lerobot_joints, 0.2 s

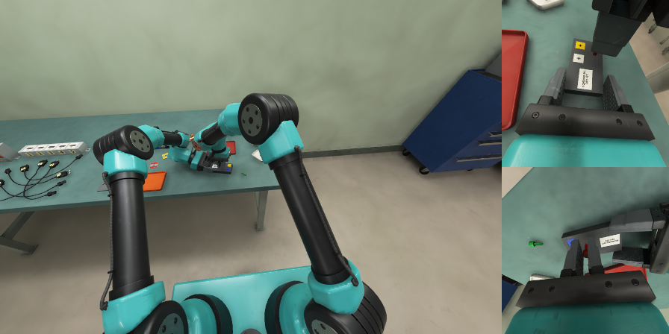R joints -30 58 87 -20 49 -115, 636 77 63, -5 1 -100, 32 95 -1, 12. L joints 6 62 71 46 76 51, 668 129 26, -21 -90 -37, -97 23 1, 59. Camera 48 -9 698, 65 -7 -75, -11 -99 0
{"right_j1.pos": -29.8, "right_j2.pos": 58.3, "right_j3.pos": 87.4, "right_j4.pos": -20.5, "right_j5.pos": 48.8, "right_j6.pos": -115.5, "right_grip.pos": 12, "left_j1.pos": 6.0, "left_j2.pos": 62.0, "left_j3.pos": 70.8, "left_j4.pos": 45.7, "left_j5.pos": 76.4, "left_j6.pos": 50.8, "left_grip.pos": 63}

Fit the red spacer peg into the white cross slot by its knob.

{"right_j1.pos": -28.9, "right_j2.pos": 60.1, "right_j3.pos": 82.8, "right_j4.pos": -19.1, "right_j5.pos": 51.5, "right_j6.pos": -114.2, "right_grip.pos": 11, "left_j1.pos": 6.0, "left_j2.pos": 62.0, "left_j3.pos": 70.8, "left_j4.pos": 45.7, "left_j5.pos": 76.4, "left_j6.pos": 50.8, "left_grip.pos": 48}
